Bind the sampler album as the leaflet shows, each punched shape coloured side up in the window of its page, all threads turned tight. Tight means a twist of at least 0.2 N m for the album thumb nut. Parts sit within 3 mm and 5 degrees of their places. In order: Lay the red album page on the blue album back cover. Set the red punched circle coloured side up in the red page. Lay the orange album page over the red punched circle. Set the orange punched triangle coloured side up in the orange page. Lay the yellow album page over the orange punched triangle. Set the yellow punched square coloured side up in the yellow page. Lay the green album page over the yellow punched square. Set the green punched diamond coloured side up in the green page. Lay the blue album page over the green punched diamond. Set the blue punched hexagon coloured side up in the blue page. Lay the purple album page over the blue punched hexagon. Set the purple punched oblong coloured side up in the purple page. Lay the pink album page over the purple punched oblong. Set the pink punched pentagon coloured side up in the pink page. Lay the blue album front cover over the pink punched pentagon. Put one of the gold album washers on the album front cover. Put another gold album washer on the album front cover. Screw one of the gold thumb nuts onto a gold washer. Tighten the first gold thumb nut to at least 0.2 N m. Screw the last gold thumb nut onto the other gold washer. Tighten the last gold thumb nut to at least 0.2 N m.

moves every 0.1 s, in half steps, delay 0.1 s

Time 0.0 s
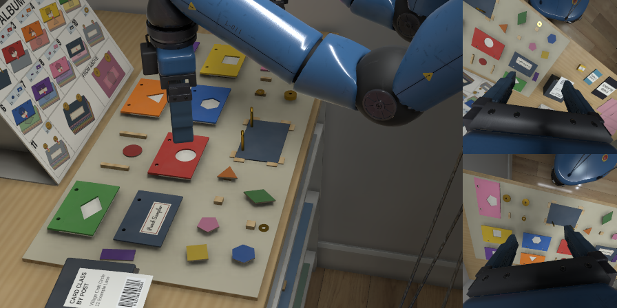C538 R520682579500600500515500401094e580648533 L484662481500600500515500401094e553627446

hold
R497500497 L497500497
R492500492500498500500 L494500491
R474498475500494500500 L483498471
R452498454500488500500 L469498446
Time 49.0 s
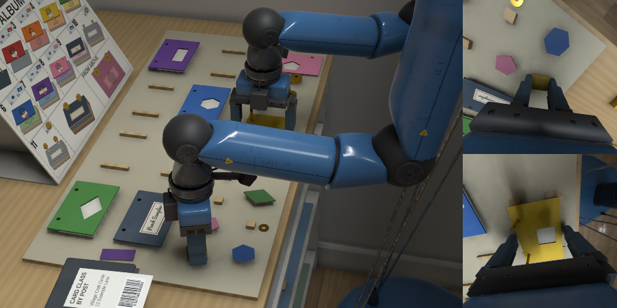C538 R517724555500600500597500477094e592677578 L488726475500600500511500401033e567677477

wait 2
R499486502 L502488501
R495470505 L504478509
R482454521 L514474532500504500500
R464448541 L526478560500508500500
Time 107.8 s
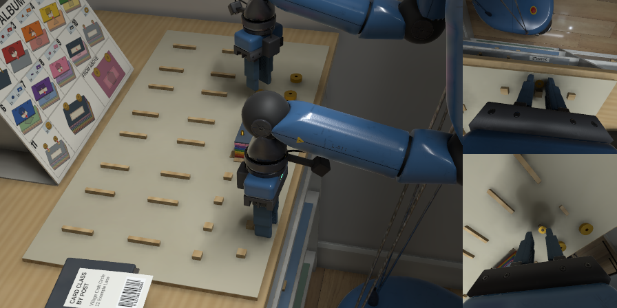C538 R515720594500600500573500569026e593677583 L516728492500600500470500405022e594676474

L500502500500500500497
hold
L500502500500500500496
hold
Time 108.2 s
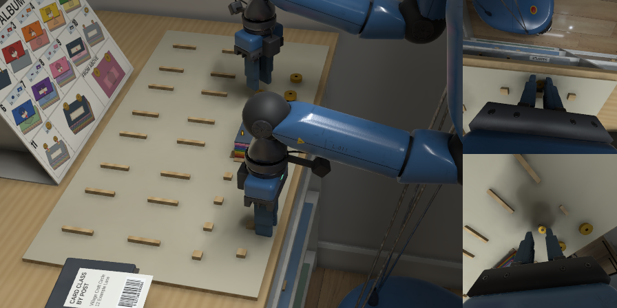C538 R515720594500600500573500569026e593677583 L516728492500600500470500405017e594676474

hold
hold
R500500502500494500500 L500488500500500500496
R501500504500488500500 L500472502
R503500505500478500500 L497446515
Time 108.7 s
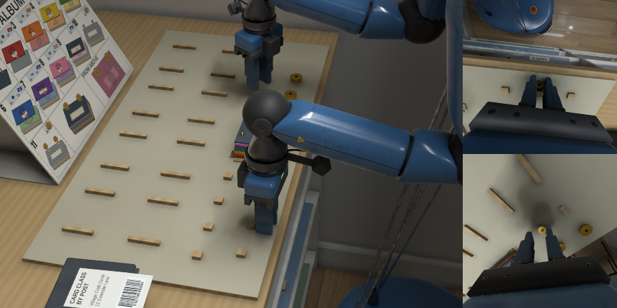C538 R515720594500600500570500571026e593677583 L516726492500600500470500405017e594676474

R506500507500470500500 L496430534
R503502505500474500500 L491446566
R501504504500484500500 L485472596
R500504502 L481490613
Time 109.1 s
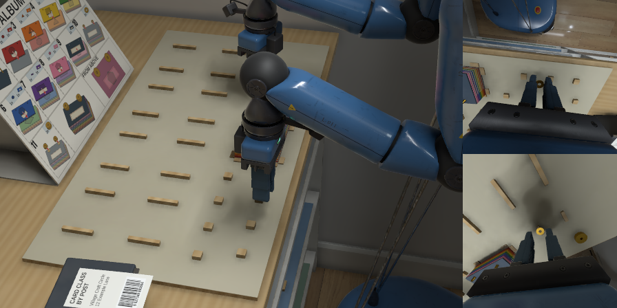C538 R516721596500600500556500583026e594677584 L514714506499600499470499405017e585677475

L481498621
L482500625
L483500621
L484500610
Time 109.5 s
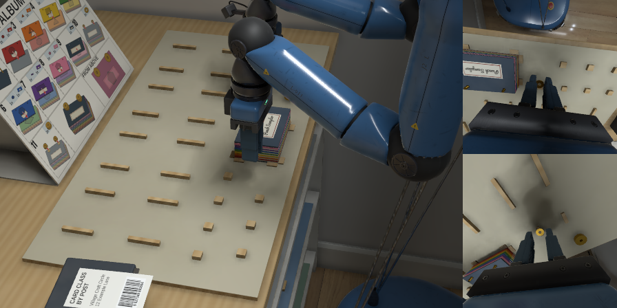C538 R516721596500600500555500583026e594677584 L510714529500600499470499405017e573678481

L487498593
L491498560
L495500530
hold
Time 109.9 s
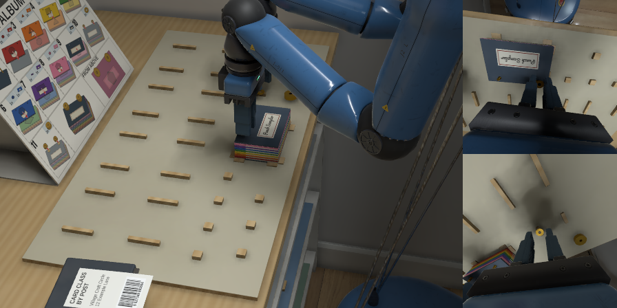C538 R516721596500600500555500583026e594677584 L508714546500600500470500405017e563675492

L499500502
L500500500
hold
hold
L500502500
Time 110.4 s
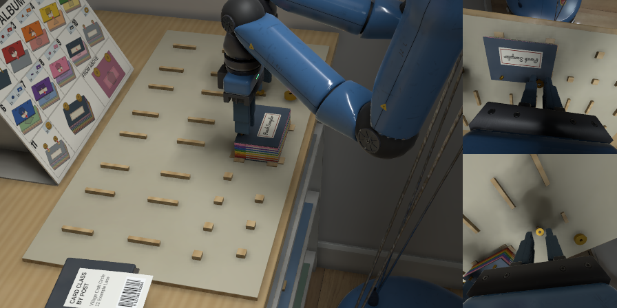C538 R516721596500600500555500583026e594677584 L508714546500600500470500405017e563675492

R500500500 L500506500
R500504500 L500510500
R500510500 L501512498
R502518500 L502512500
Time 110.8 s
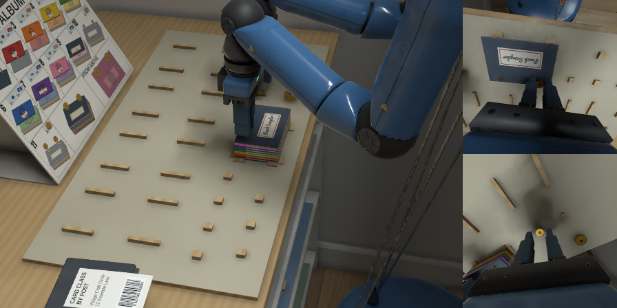C538 R516722596500600500555500583026e594677584 L508715546500600500470500405017e563675492

R500522500500498500496 L500510500
R500516500 L500506500
R500508500 L500504500
hold
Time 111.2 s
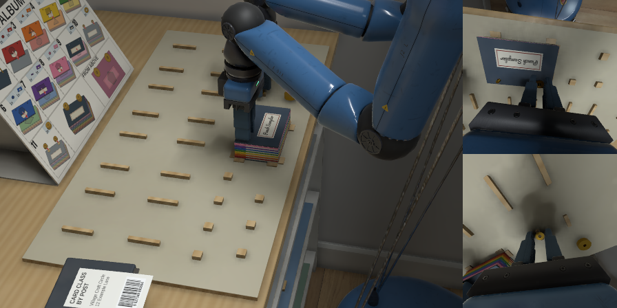C538 R516725596500600500555500584022e594677584 L508717546500600500470500405017e563675492

hold
R500500500
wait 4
R500498500500500500497
hold
L500500500500500500510
L500500500500500500508
R500500500500500500494
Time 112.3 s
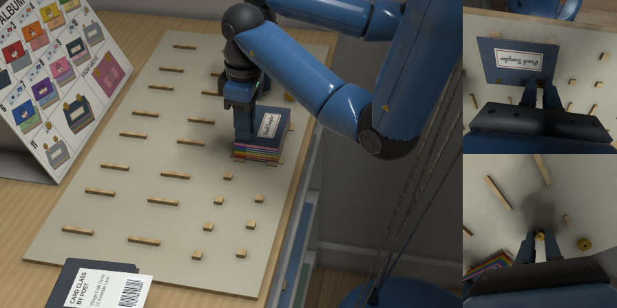C538 R516726596500600500555500584021e594677584 L508717546500600500470500405017e563675492

hold
R502500500500500500497
hold
R500500500
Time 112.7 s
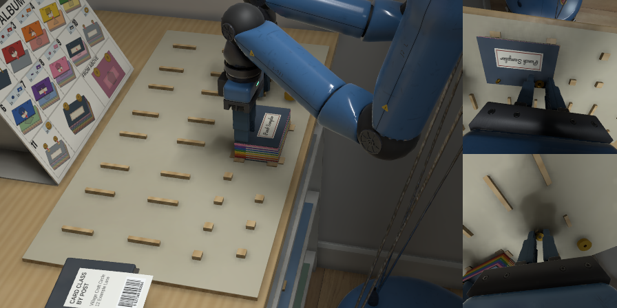C538 R516726596500600500555500584016e594677583 L508717546500600500470500405025e563675492

hold
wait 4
R500486498500502500500 L500486500
R500470492500506500500 L499474496500500500540
R496450472500516500500 L491466488500500500540
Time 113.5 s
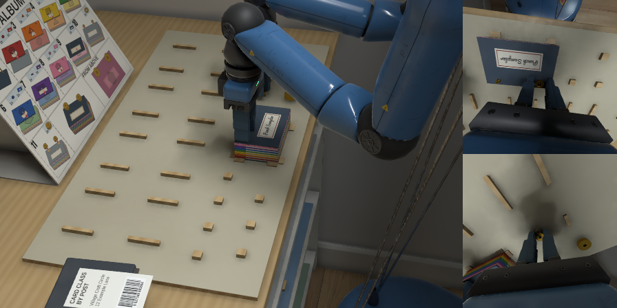C538 R516724596500600500556500583016e594677583 L508716546500600500470500405025e563675492

R490440449500528500500 L481466472500500500540
R486456421500544500500 L463478447500500500540
R481482402500556500496 L446494424500500500540
R481496402500556500508 L436500410500500500539
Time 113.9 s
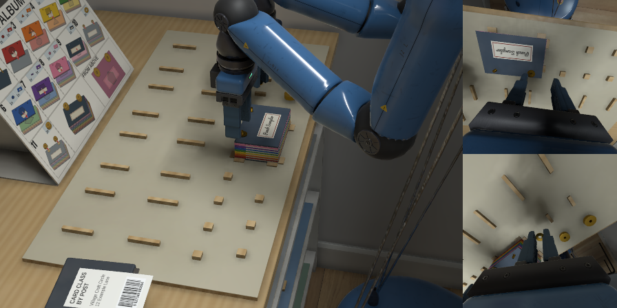C538 R514714585500600500572500570016e591677582 L503710540500600500470500405055e562675491

R485500415498548500500 L430500403
R489500445498532500500 L430498401
R496500474498516500500 L433494405
R498500492498506500500 L439494415
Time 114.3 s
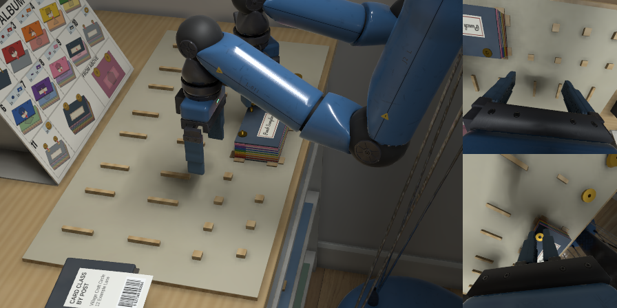C538 R511714567500600501592500540016e587676579 L487710516500600501470501405094e556675486

R500500498 L446498428
L464500451
L482498475
L494500491
